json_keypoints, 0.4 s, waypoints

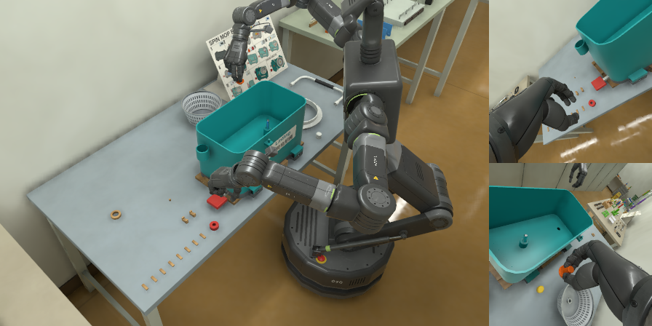R 492 -109 963, -1 -1 -100, 18 98 -1, 7, tips 16 35 124, 24 58 125, 7 56 125, -10 42 56, -22 42 51. L 432 449 924, 0 0 -100, -85 53 0, 22, tips 15 -28 124, 23 -65 125, 6 -66 125, -10 -40 66, -22 -40 59. Base. Camera 260 1221 1848, 11 -70 -71, -99 -16 0
{"right": {"points": [492.8, -107.9, 1082.6, 489.1, -121.7, 962.7, 494.0, -95.3, 962.5], "thumb": [15.7, 34.9, 124.2], "index": [23.5, 57.9, 125.1], "middle": [6.5, 55.8, 125.3], "ring": [-9.9, 42.1, 56.1], "little": [-21.7, 41.5, 50.7]}, "left": {"points": [432.1, 448.8, 1044.1, 414.4, 459.9, 924.1, 450.0, 437.6, 924.1], "thumb": [14.8, -28.4, 123.9], "index": [23.5, -65.3, 124.9], "middle": [5.9, -65.6, 125.0], "ring": [-9.8, -40.3, 65.9], "little": [-21.6, -39.5, 59.2]}, "base": [0.0, 0.0, 0.000]}

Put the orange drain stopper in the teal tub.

{"right": {"points": [489.0, 40.9, 1124.1, 485.7, 30.6, 1004.1, 490.2, 50.1, 1004.0], "thumb": [16.8, 53.4, 117.7], "index": [21.7, 48.6, 121.8], "middle": [5.8, 45.8, 120.3], "ring": [-10.4, 41.7, 56.7], "little": [-21.3, 41.5, 50.6]}, "left": {"points": [432.1, 448.9, 1044.0, 414.6, 459.9, 924.0, 450.0, 437.7, 924.1], "thumb": [14.1, -28.8, 123.9], "index": [22.9, -64.8, 124.8], "ring": [-9.8, -40.4, 66.1], "little": [-21.3, -39.4, 58.6]}, "base": [0.1, 0.1, 0.000]}
